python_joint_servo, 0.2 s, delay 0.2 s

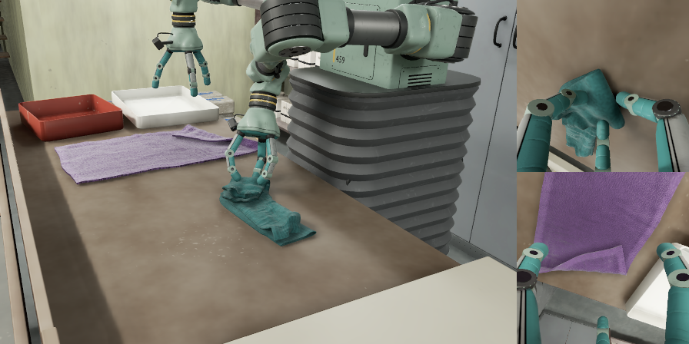R joints 110 60 -104 120 -114 107 -60, 412 -298 158, 0 1 -100, -9 -100 -1, 142, tips 0 -83 146, 71 41 147, -71 41 146. L joints 97 6 -116 122 -140 108 -51, 392 58 25, 30 29 -91, -64 -64 -42, 43, tips 0 28 146, 27 -15 146, -26 -15 147. Torso joints 329. Base. Camera 848 959 440, -43 -82 -37, -89 46 2
right.servo_j([1.923, 1.049, -1.810, 2.095, -1.983, 1.864, -1.053])
right.gripper.move(0.142)
right.move_thumb(0.000, -0.083, 0.146)
right.move_index(0.071, 0.041, 0.147)
right.move_middle(-0.071, 0.041, 0.146)
left.servo_j([1.686, 0.101, -2.026, 2.137, -2.452, 1.880, -0.886])
left.gripper.move(0.043)
left.move_thumb(0.000, 0.028, 0.146)
left.move_index(0.027, -0.015, 0.146)
left.move_middle(-0.026, -0.015, 0.147)
torso.move(0.329)
base.move(0.000, 0.000, 0.000)

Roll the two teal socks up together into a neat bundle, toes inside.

right.move_thumb(0.000, -0.083, 0.147)
left.servo_j([1.680, 0.097, -2.035, 2.131, -2.459, 1.878, -0.883])
left.gripper.move(0.030)
left.move_thumb(0.000, 0.022, 0.147)
left.move_index(0.021, -0.012, 0.146)
left.move_middle(-0.019, -0.011, 0.147)
